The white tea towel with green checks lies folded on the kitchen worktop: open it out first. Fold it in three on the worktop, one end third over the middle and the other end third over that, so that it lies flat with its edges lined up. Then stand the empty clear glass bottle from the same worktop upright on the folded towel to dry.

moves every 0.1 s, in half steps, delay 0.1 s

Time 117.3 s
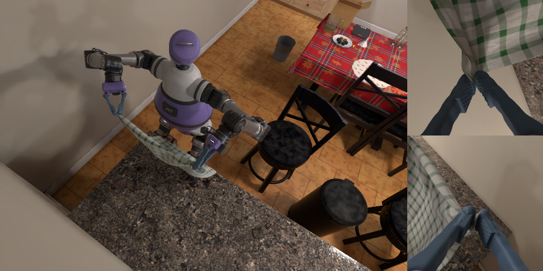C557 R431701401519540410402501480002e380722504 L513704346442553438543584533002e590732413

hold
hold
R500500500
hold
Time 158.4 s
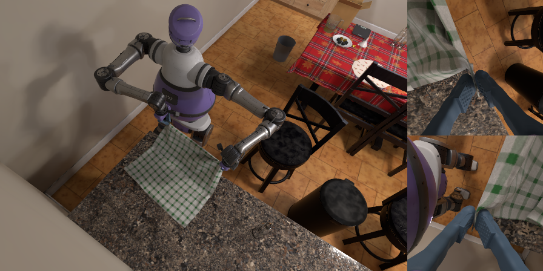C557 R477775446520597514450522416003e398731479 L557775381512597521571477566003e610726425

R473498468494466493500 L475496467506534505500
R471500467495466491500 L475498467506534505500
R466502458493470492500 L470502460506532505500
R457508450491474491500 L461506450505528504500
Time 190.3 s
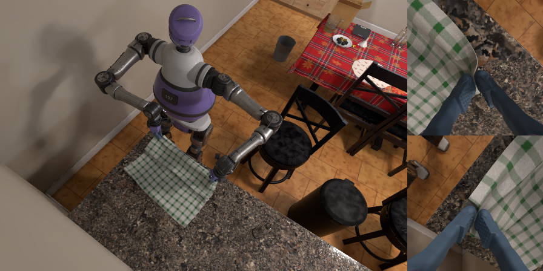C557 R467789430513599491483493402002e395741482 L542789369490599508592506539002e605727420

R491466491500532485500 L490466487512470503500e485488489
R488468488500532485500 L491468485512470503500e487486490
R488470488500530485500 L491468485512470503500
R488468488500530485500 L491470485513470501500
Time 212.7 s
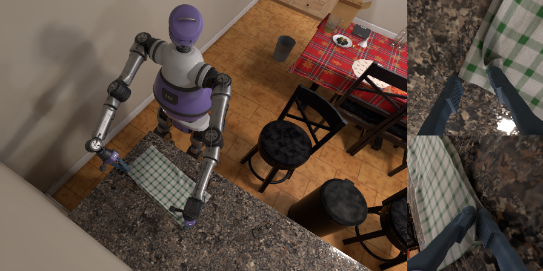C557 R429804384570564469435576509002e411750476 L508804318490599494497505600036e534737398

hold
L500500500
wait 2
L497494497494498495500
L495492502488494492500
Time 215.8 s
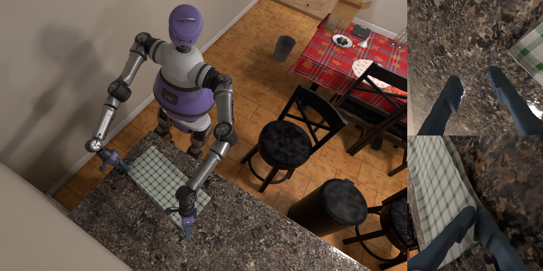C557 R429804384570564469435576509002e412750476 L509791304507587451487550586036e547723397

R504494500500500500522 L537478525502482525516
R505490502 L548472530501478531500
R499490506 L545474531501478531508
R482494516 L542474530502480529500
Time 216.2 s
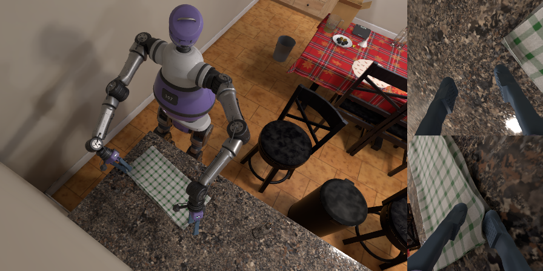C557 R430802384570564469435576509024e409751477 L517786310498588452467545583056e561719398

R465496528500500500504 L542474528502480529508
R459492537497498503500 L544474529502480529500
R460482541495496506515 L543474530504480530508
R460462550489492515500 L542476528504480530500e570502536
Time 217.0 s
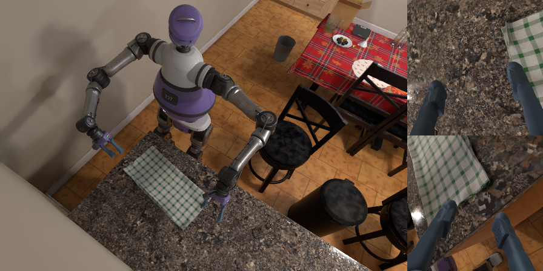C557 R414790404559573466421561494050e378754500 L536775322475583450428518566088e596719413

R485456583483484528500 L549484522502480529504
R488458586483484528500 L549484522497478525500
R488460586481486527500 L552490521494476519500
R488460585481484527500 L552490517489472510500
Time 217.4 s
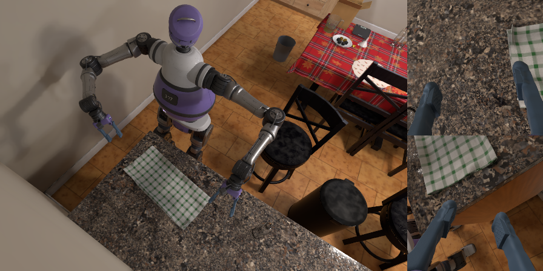C557 R410780423547579461412541477050e366749518 L547772328467576444415503553095e608725424

R487458584483484528500 L554492516485470504500
R487458584483484528500 L557496515481468503500
R488458585483484528500 L558500513481468503500
R487458584483486528500 L558500513483468503500
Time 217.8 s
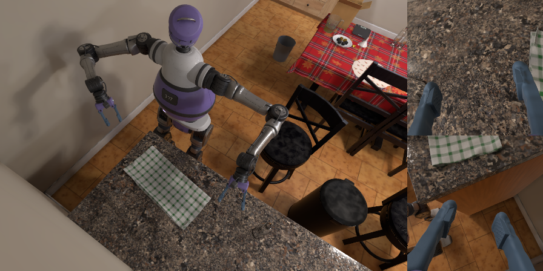C557 R407770444533582453409514462050e358742542 L561770331481566427404504529095e618732437

R487462578484486526500e491466584 L559502511483468503500
R492476547491490516500 L560502512481468503500
R498492514 L560504512481468503500
L560506512483470503500
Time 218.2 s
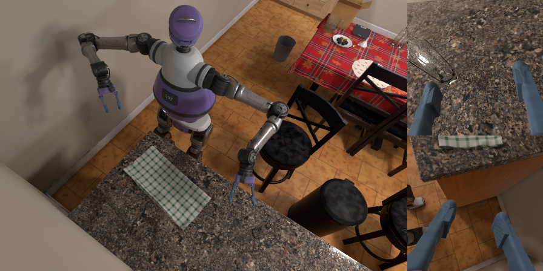C557 R405765455525582448410500456050e357737553 L573770334496556417400504507095e622736443

L560506512483468503500
L560502512483468503500e506522525
L556502512484470502500
L534502507488482501500
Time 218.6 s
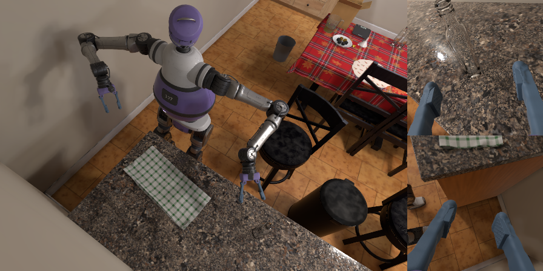C557 R405765455526582449411500455050e357737553 L586771337515545412401501483095e624740450

hold
L502498501
hold
L494502499503498499500
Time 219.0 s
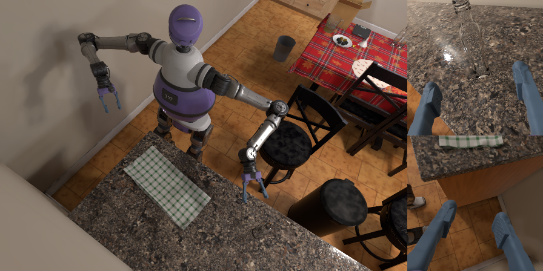C557 R405765455526582449411500455050e357737553 L589771337520542411402500478095e624741452

L454508495508494501500
R500500500 L415514490515488507500e468442411
L396518488516486507500
L390522490518486508500
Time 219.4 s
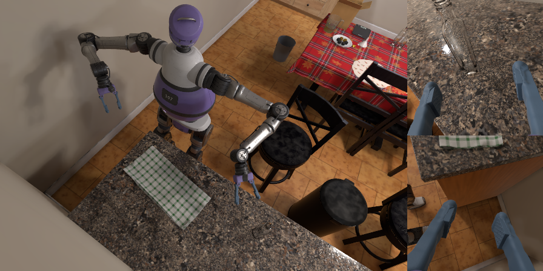C557 R405765455526582449411500455050e357737553 L576774336524549416404499472095e621735442

L393520489518486508500
L396520488518486508491
L396522482518486508500
L398524478516486507472
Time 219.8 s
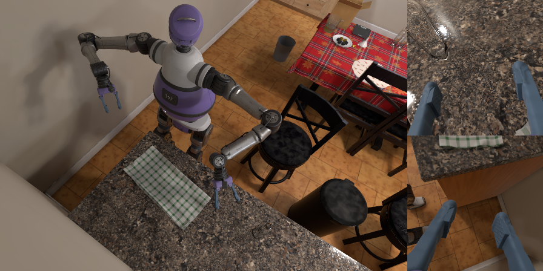C557 R405765455526582449411500455050e357737553 L553778333529561426408497461094e604723419

L399526477516486507500
L400528473518486508481
L401530471518486508500
L402530469516486507477
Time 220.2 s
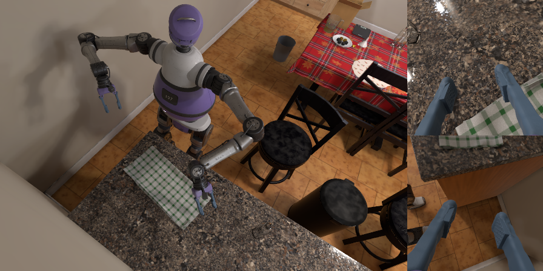C557 R405765455526582449411500455050e357737553 L531784327533572439413498450049e580719403

L403530467516488509500
L407532467514488508487
L432544470510490507500e397532491
L463552470507494503500
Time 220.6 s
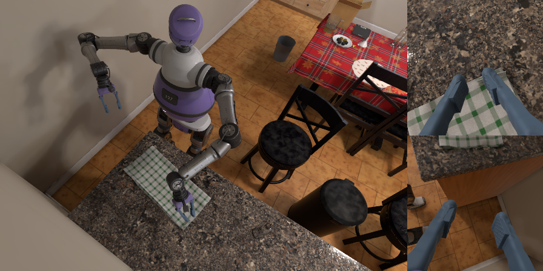C557 R405765455526582449411500455050e357737553 L509794320535581453420500441022e547726397

L493548473504498502500
L510540478
L515534481
L514524482
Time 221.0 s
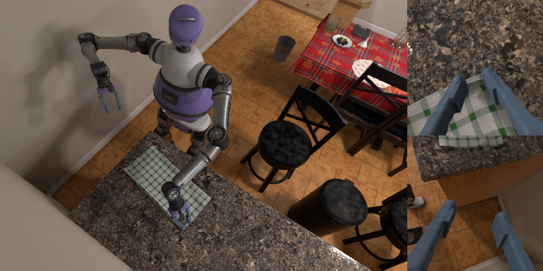C557 R405765455526582449411500455050e357737553 L509803315535582455420501440022e540733397

L511494490
L508462497
L508446501
L508452501
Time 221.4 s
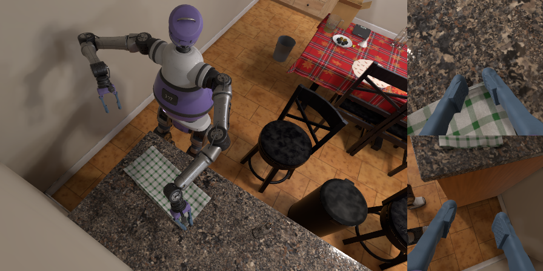C557 R405765455526582449411500455050e357737553 L511797314535582454420500440022e543731397

L504472500
hold
hold
Re500502500 L530478516493506497500e556468501
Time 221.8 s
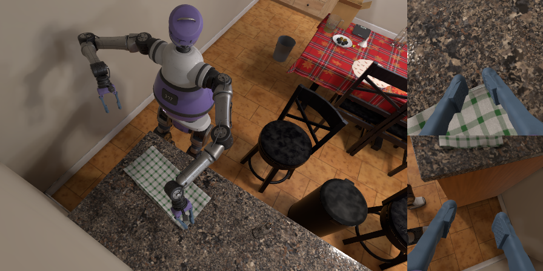C557 R405765455526582449411500455050e357737553 L511794314535582454420500440022e544729397

L565456531487512494500
L581448539485512493500
L579452538485512493500
L579454533485514493500
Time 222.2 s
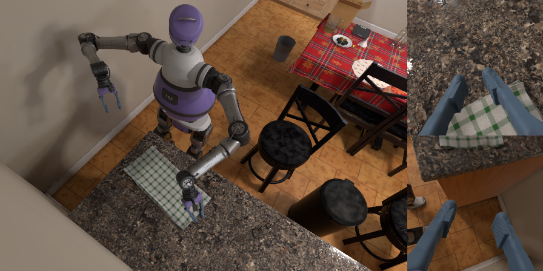C557 R405765455526582449411500455050e357737553 L524785320534576444415498447022e563721398

L583458531484514493508e608482542
L589462527484512493500e603492548
L590468523484512491525
L594478516484512491500
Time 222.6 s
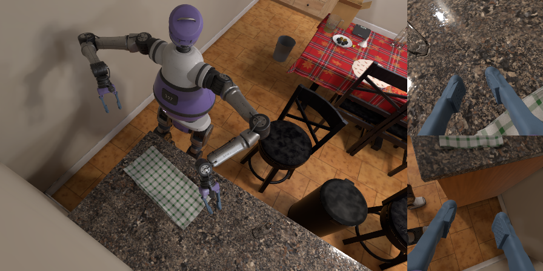C557 R405765455526582449411500455050e357737553 L546775327531565430410497457044e592719410

L594484509485514493519
L596490506485514493500
L597492504484512493518
L598494502484512491500
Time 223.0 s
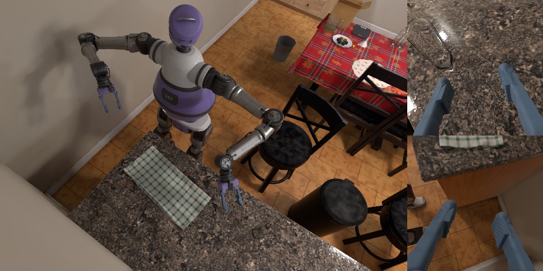C557 R405765455526582449411500455050e357737553 L564773329526556422406497466067e607725422

L598496502484512491518
L596496501484512493500
L590496501485512493500e539536574
L556498501491508496500
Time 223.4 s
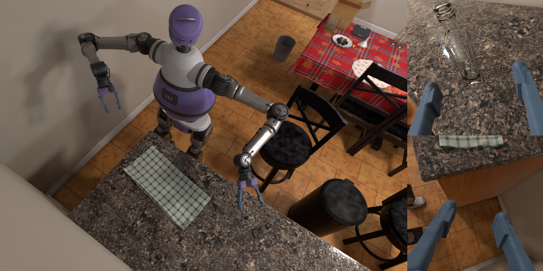C557 R405765455526582449411500455050e357737553 L585772330522545413403500476095e619733439

L517500501
hold
hold
hold
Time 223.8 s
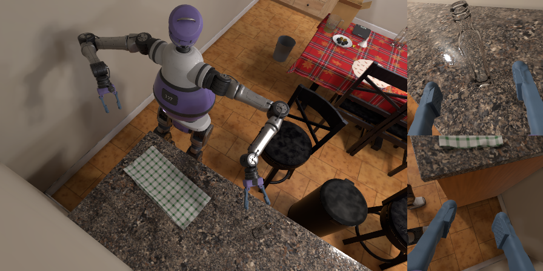C557 R405765455526582449411500455050e357737553 L590771330520542412402500478095e622736445

hold
hold
L498500499
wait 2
L506514468
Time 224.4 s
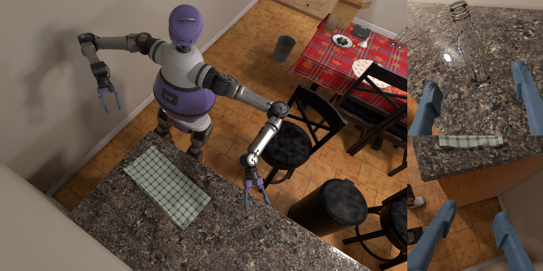C557 R405765455526582449411500455050e357737553 L590771330520542412402500478095e622736445

L514526434
L516530424
L516526430
L513516442
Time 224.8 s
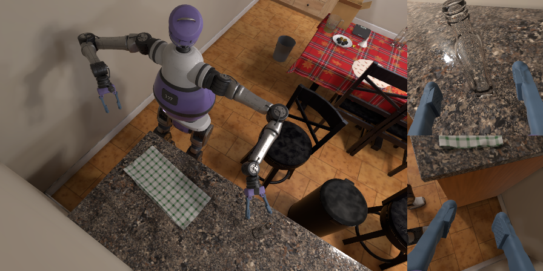C557 R405765455526582449411500455050e357737553 L592776318520542412402500478095e618732436

L511510450
L511506452
L511506457
L506502472
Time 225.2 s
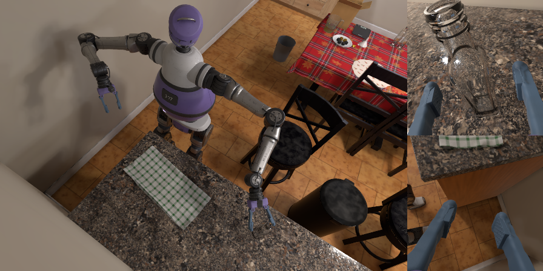C557 R405765455526582449411500455050e357737553 L595779306520542412402500478095e610728426

hold
hold
L501500503500500500460
L500500500500500500460
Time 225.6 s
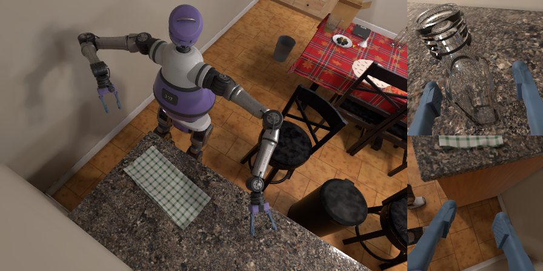C557 R405765455526582449411500455050e357737553 L596779303520542412402500478095e608727423

L500500500500500500460
L500500500500500500460
L500500500500500500460
hold
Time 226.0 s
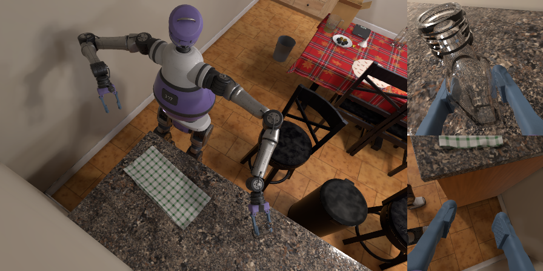C557 R405765455526582449411500455050e357737553 L596779303520542412402500478046e608727423

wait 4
L500500500501500498500
hold
L500500500500500500500
hold
hold
L498462499500508500500
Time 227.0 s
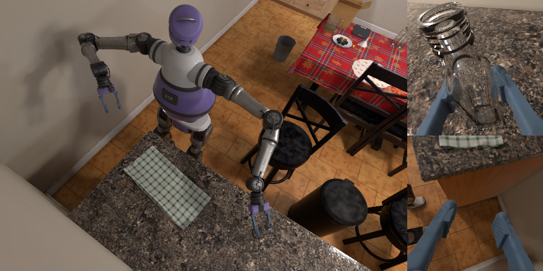C557 R405765455526582449411500455050e357737553 L596779303520542412402500478045e608727423

L493428501500518500500
L466426513499524502500
L435442523499526502500
L413468529500526500500
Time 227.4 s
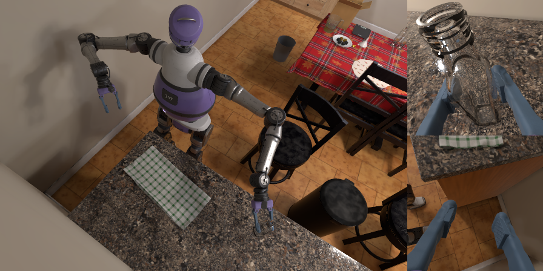C557 R405765455526582449411500455050e357737553 L593768304510543410401500489045e612728428

L400490532500526500500
L397498535498526499500
L396500537498526499500
L396500537500524500500
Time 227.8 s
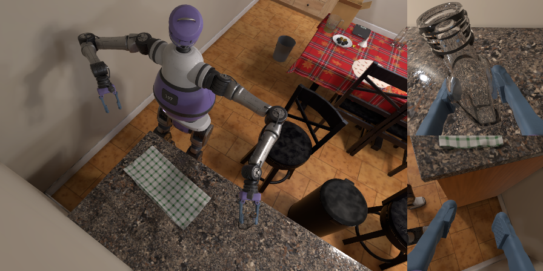C557 R405765455526582449411500455050e357737553 L569764312490542410401500511045e614729430

L396498537500524500500
L397500539500526500500
L399498540500526500500
L402498544502524501500
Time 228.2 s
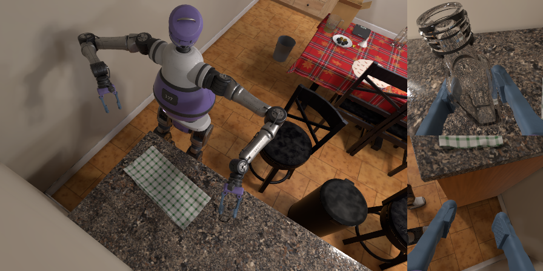C557 R405765455526582449411500455050e357737553 L549764319475542413404500527045e613728428

L402500548502524501500
L404498553500524500500
L407498557500526500500
L408498559500526500500
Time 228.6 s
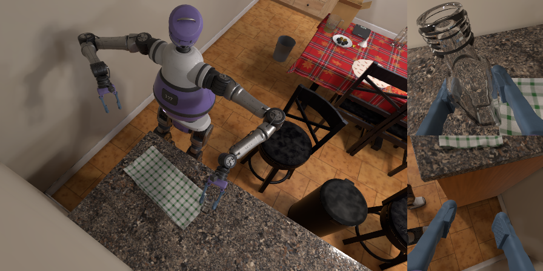C557 R405765455526582449411500455050e357737553 L527764330460543419410500544045e610727425

L409498560500524500500e481490483
L412498564500524500500e479488479
L413496566499524502500e477488479
L413498566500524500500e474490475
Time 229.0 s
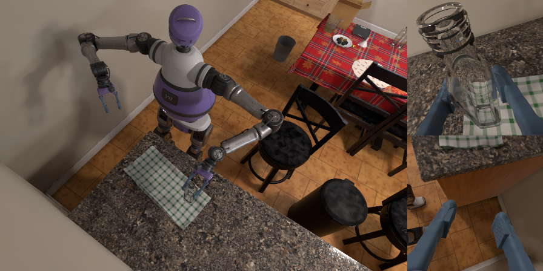C557 R405765455526582449411500455050e357737553 L507764343445543428420500561045e606725421

L413498566500526500500e470490474
L413500566500526500500e467490472
L419504564500524500500e458490470
L439528549500518500500
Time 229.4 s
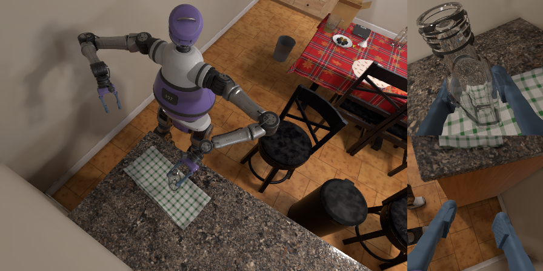C557 R405765455526582449411500455050e357737553 L487763358433542440433500574045e599723415

L463550529500510500500
L484554512
L498548504500502500500
L502534501
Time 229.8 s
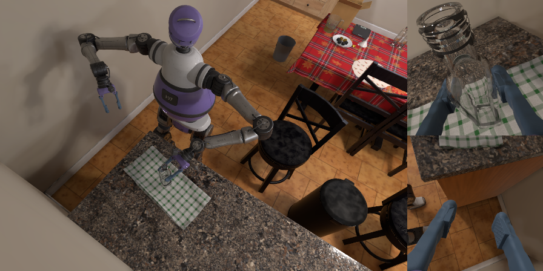C557 R405765455526582449411500455050e357737553 L478772365428542446440500580045e593726410

L502522501
L500512500
hold
hold
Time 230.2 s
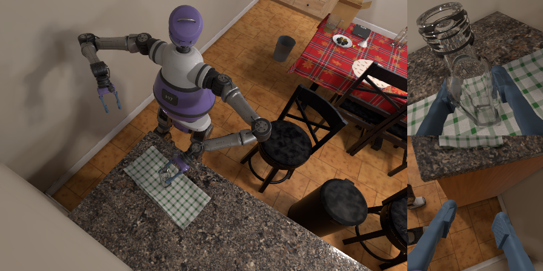C557 R405765455526582449411500455050e357738553 L478778365427542446441500580045e592729410

hold
hold
L502498501
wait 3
L500498500500500500516
L500498500500500500540
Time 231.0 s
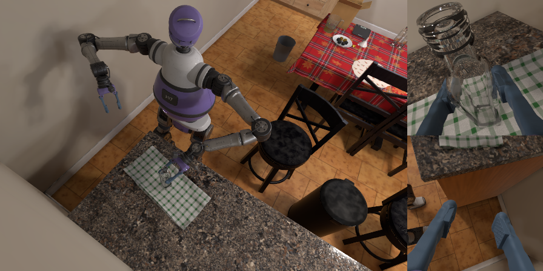C557 R405765455526582449411500455050e357738553 L478778365427543446440500580045e592729410

L500500500500500500540
L505500504500500500540
L528498521502500501520
L553494539
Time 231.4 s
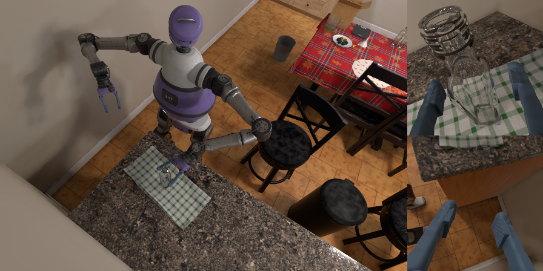C557 R405765455526582449411500455050e357738553 L480778367427543446440500580090e595729412

L565490547500500500500
L565488545
L568480539502500495500
L572472535507500490500
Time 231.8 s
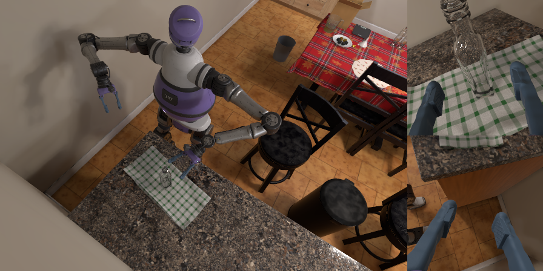C557 R405765455526582449411500455050e357738553 L493775376428543446440500580090e606729421

L567462526511500485500
L561458516512500483500
L558456513514500482500
L568450515516500479500
